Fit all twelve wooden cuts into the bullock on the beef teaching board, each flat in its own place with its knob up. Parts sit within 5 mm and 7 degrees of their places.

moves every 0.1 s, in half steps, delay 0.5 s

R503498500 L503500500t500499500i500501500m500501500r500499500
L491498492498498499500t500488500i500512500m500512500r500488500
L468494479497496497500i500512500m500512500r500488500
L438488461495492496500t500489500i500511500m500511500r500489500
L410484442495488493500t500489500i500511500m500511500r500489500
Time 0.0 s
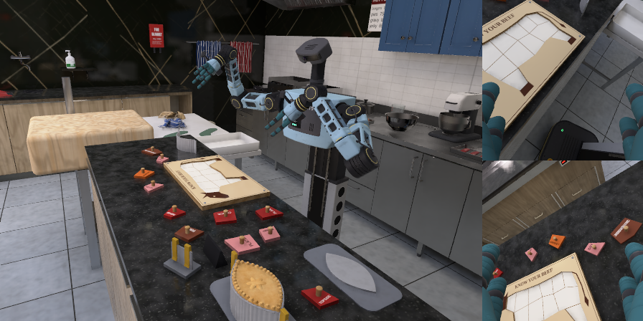C520 R448552679433560455480544588112t519434631i519566631m481566631r481434631e502585738 L541585595443567547545478586112t519566631i519434631m481434631r481566631e612602533

L395482429494484492500t500489500i500511500m500511500r500489500
L387482419491482492500t500489500i500511500m500511500r500489500
L388484415489480491500t500489500i500511500m500511500r500489500
L392486411489480491500t500489500i500511500m500511500r500489500
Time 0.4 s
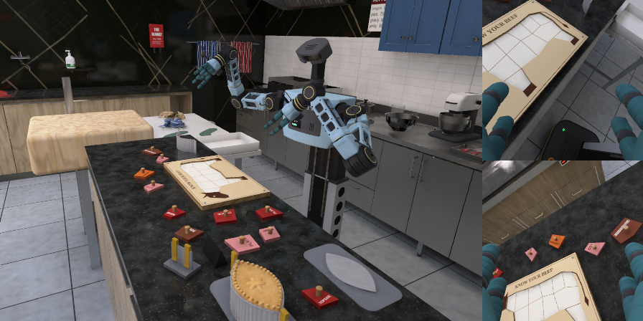C520 R448552679433560455480544588112t519434631i519566631m481566631r481434631e502584738 L537584593443568546544478587095t519555631i519444631m481444631r481556631e611601533

L400488404489480491500t500489500i500511500m500511500r500489500
R506498500 L404490397488478492500t500488500i500512500m500512500r500489500
L414494389487478491500t500488500i500512500m500512500r500488500
L426500381487476491500t500494500i500511500m500511500r500489500
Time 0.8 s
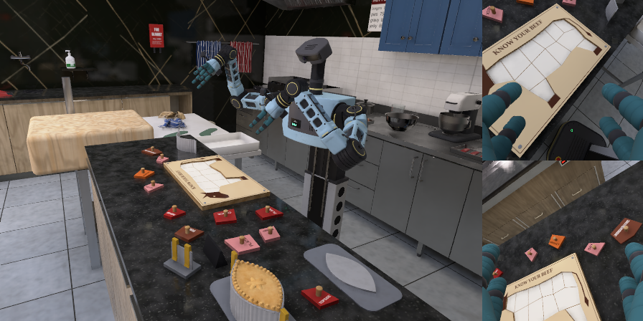C520 R447552679433560455480544588112t519434631i519566631m481566631r481434631e502584738 L519582581444573539536479591070t519542631i519456631m481456631r481544631e600595534

L447508373486476488500t500496499i500506499m500506499r500494499
L469516366486476488500t500497499i500503499m500503499r500497499
L500524364486476488500t500493499i500508498m500508498r500492498
L527530366487478491500t500499500i500501500m500501500r500499500e515494489
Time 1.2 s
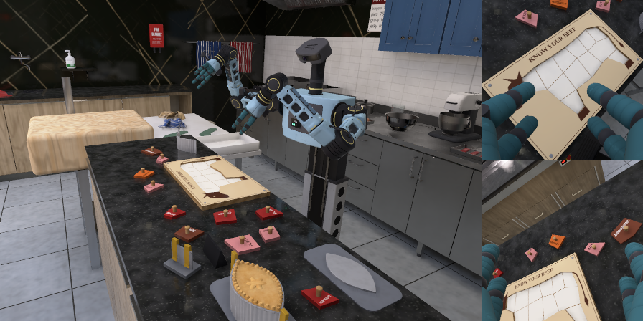C520 R447552679433560455480544588112t519434631i519566631m481566631r481434631e502585738 L501580565445578529524482595043t519528632i519469632m481469632r481532632e590587536

L556536376488480492500t500496499i500508498m500508498r500492498
L576542386491482492500t500503501i500498501m500498501r500501501
L594544396492486493500
L605546408492488493500t500503501
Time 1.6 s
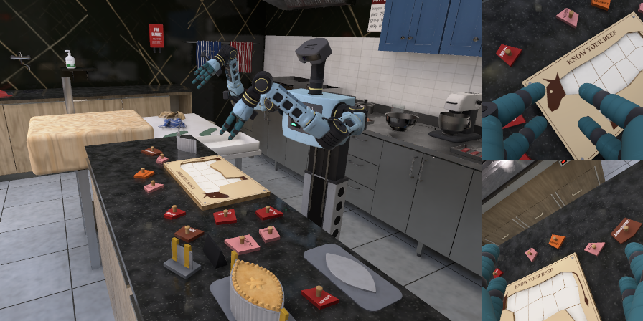C520 R447552679433560455480544588112t519434631i519566631m481566631r481434631e502585738 L491582544449584517511487599029t519522631i519477631m481477631r481524631e584578539

L612546418494490495500
L616546426495492493500r500501500
L620546433497492495500
L624546438497494495500
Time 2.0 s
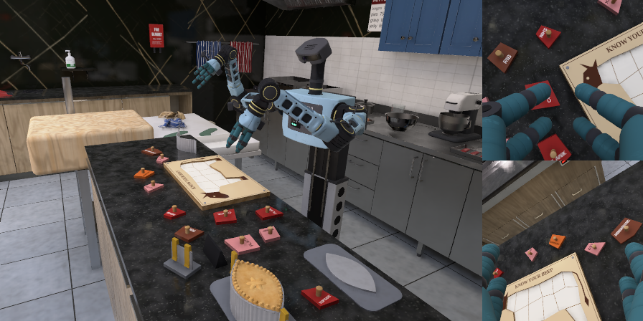C520 R448552679433560455480544588112t519434631i519566631m481566631r481434631e502585738 L498587525451587507501492600021t519519630i519482630m481482630r481518630e589578536

L627544444498496496500
L628544448498496496500
L629544451
L630546452500496497500
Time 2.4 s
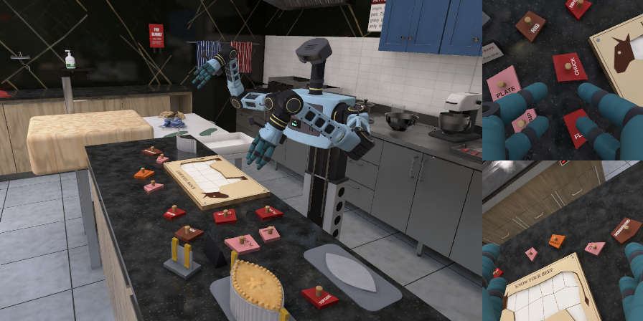C520 R448552679433560455480544588112t519434631i519566631m481566631r481434631e502585738 L518596509454589500494497600027t519522631i519478631m481478631r481521631e605584530

L630544455
L633544457500498497500
L634542460500498497500
L634542463500498497500
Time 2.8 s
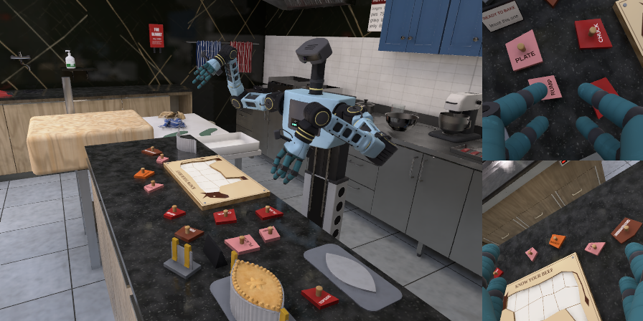C520 R448552679433560455480544588112t519434631i519566631m481566631r481434631e502585738 L538604498456590497490499600027t519522631i519478631m481478631r481521631e624588528

L632542465500498497500
L632542465
L626540469498498499500
L616536471
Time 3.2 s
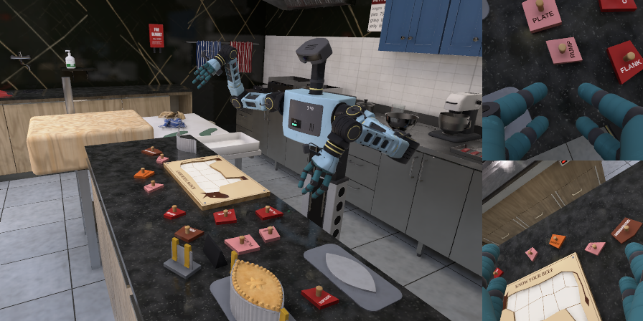C520 R448552679433560455480544588112t519434631i519566631m481566631r481434631e502585738 L560612490456590496489499599027t519522631i519478631m481478631r481521631e643587531

L594528478
L573520484
L546514490
hold
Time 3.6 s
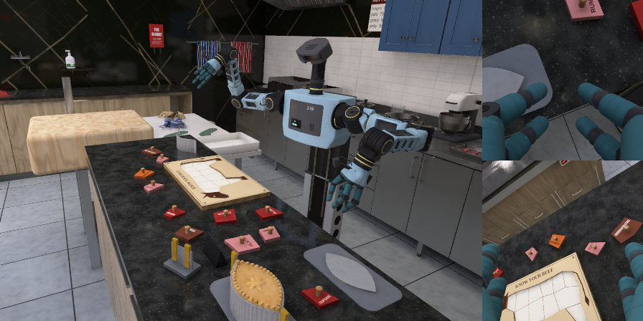C520 R448552679433560455480544588112t519434631i519566631m481566631r481434631e502585738 L583620484457590495488499599027t519522631i519478631m481478631r481521631e660578538

hold
hold
hold
hold
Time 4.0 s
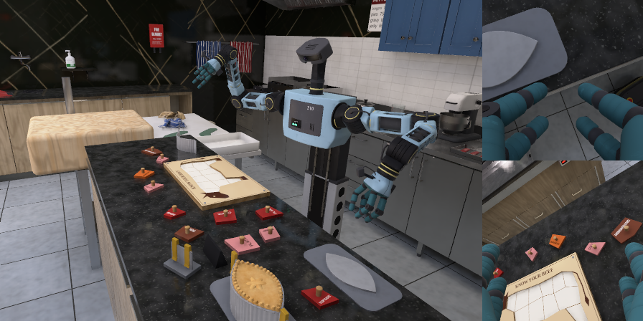C520 R448552679433560455480544588112t519434631i519566631m481566631r481434631e502584738 L598624479457590495487500599027t519522631i519478631m481478631r481521631e666570544

L503498503
hold
L502498504
L502498504
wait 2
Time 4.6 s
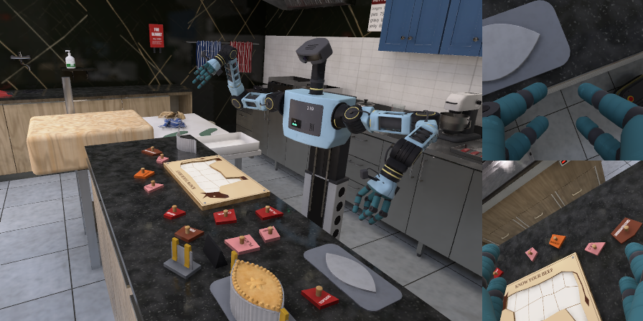C520 R448552679433560455480544588112t519434631i519566631m481566631r481434631e502584738 L599625479458590495487500599027t519522631i519478631m481478631r481521631e667569544

hold
B500503498
B501510492
B503520484
B505530476
B506539468
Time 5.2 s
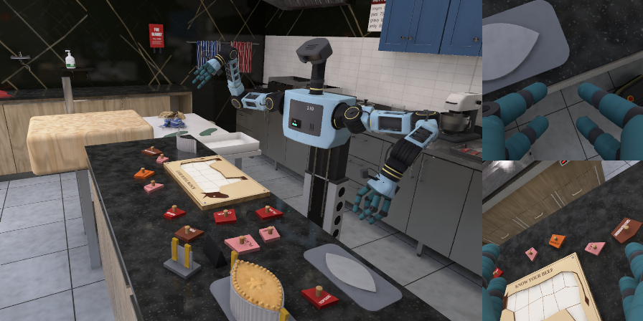C520 R448552679433560455480544588112t519434631i519566631m481566631r481434631e502584738 L600625479458590495487500599027t519522631i519478631m481478631r481521631e667569544

B507547462
B508553457
B510558453
B511562449
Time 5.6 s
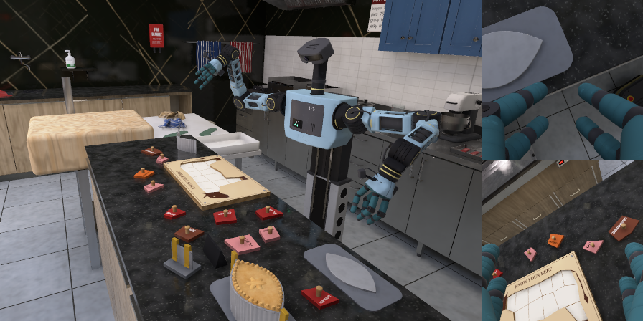C520 R450552680433560457482544588112t519434631i519566631m481566631r481434631e506584737 L597624477458590495489500599027t519522631i519478631m481478631r481521631e667569539

B511564448
B511563448
B510561450
B510558453
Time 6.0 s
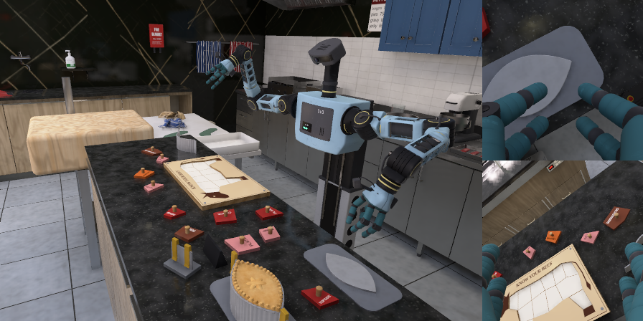C520 R466552678428560465493544590112t519434631i519566631m481566631r481434631e525584730 L587625458457590501502500600027t519522631i519478631m481478631r481521631e664569516

B509554457
B507547462
B506539468
B504530475
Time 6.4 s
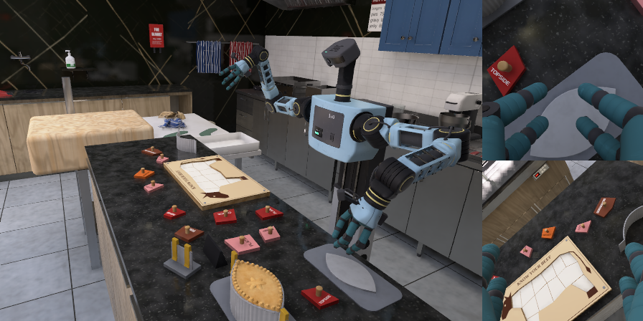C520 R484552673423560477507544590112t519434631i519566631m481566631r481434631e550585716 L571625438458590507517500599027t519522631i519478631m481478631r481521631e656569485

B503520483
B501510492
hold
hold
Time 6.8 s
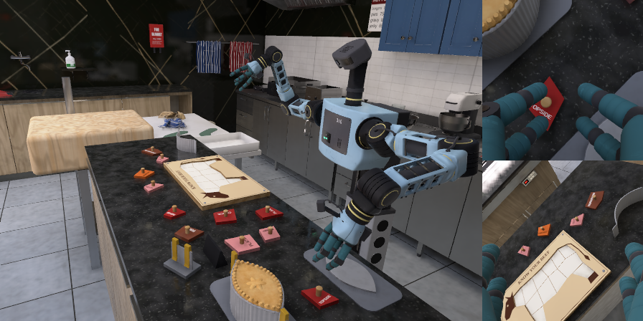C520 R498551667421560486518543588112t519434631i519566631m481566631r481434631e569585702 L556625424459590513528499596027t519522631i519478631m481478631r481521631e645569459

hold
hold
hold
L504516498
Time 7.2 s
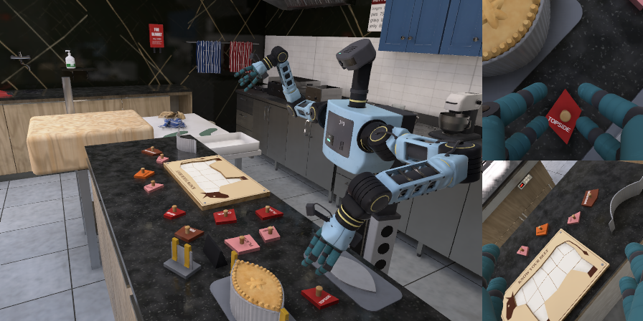C520 R502552666420560490521544587112t519434631i519566631m481566631r481434631e577585695 L550625420460590514532500595027t519522631i519478631m481478631r481521631e639569449

L506532500
L507548501
L510554501
L508548499
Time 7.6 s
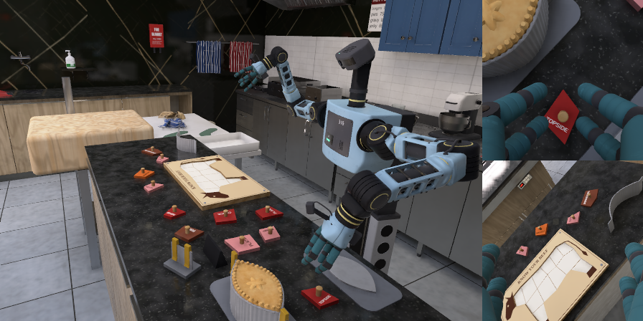C520 R502552667420560489521544587112t519434631i519566631m481566631r481434631e577584695 L550625420460590514532500595027t519522631i519478631m481478631r481521631e639569449

L508538499498498499500
hold
L504510501
L502502501500500500500
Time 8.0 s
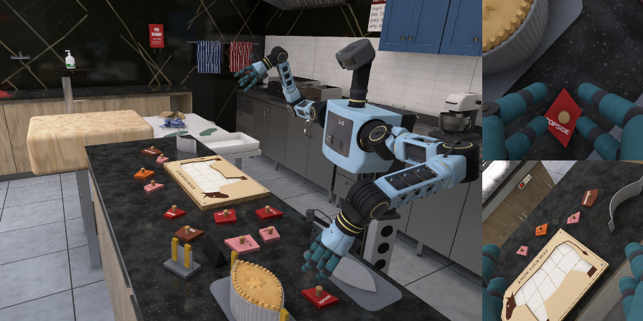C520 R502552666421560490521544587112t519434631i519566631m481566631r481434631e577584695 L550629420460590514532500595027t519522631i519478631m481478631r481521631e639569449

hold
hold
hold
L503510503
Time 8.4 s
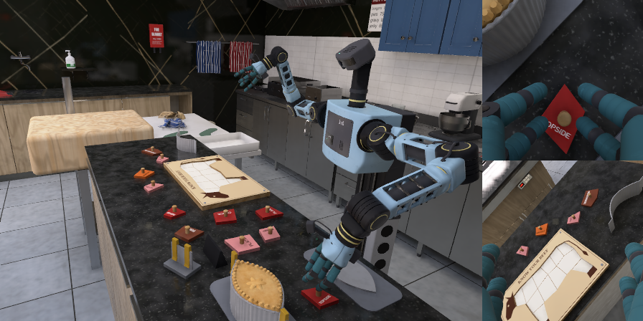C520 R502552666421560490521544587112t519434631i519566631m481566631r481434631e577584695 L551637420460591513532500595027t519522631i519478631m481478631r481521631e639570448

L502524504t500499500i500502500m500502500r500499500
L502534504t500495498i500507498m500507498r500494498
L500534503t500495500i500505500m500505500r500495500
L502526501t500495500i500505500m500505500r500496500
L502518501t500497501i500503501m500503501r500497501
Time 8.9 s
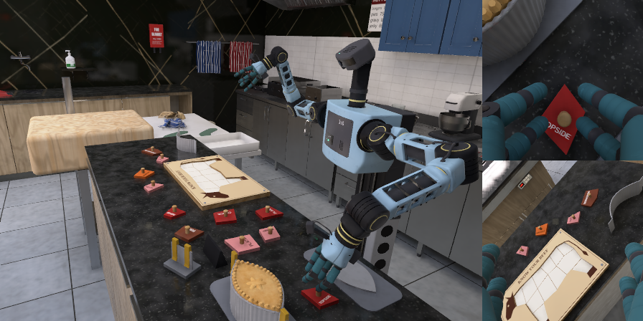C520 R502552666421560490521544587112t519434631i519566631m481566631r481434631e577584695 L551637420460591514532500595027t519522631i519478631m481478631r481521631e639570448

Lt500495500i500504500m500504500r500496500
Lt500495500i500505500m500505500r500496500
Lt500495500i500505500m500505500r500495500
Lt500495500i500505500m500501500r500501500
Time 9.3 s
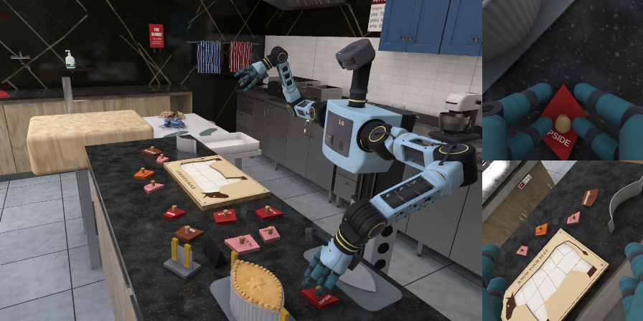C520 R502552666421560489521544587112t519434631i519566631m481566631r481434631e577584695 L551642420460591514532500595018t519517631i519483631m481483631r481517630e638571448

Lt500495500i500505500m500500499r500501500
Lt500495500i500505500m500500499
Lt500496500i500505500
Lt500498498i500504498m500506498r500494498
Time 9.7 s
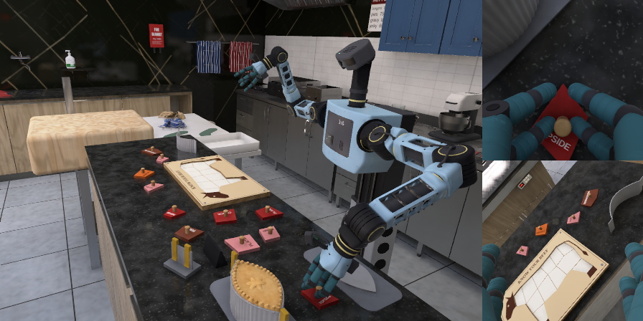C520 R502552666421560490521544587112t519434631i519566631m481566631r481434631e577584695 L551644420460591514532500595008t519512631i519487631m481486631r481514631e638572448

Lt500498498m500507498
Lr500494498
hold
hold
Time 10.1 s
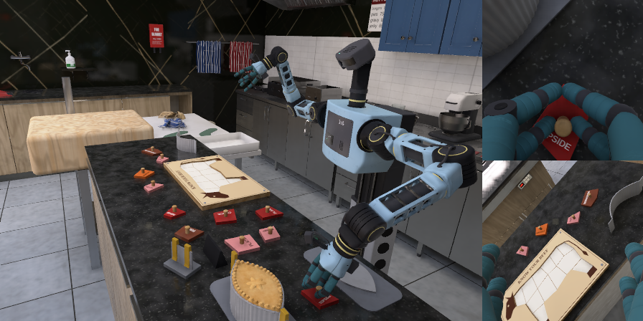C520 R502552666421560490521544587112t519434631i519566631m481566631r481434631e577584695 L551644420460591514532500595000t519506631i519492631m481486631r481515631e638572448

L502474501
L497450503500496500500
L481430513500482500500
L461426527500468500500
L442428542500456500500
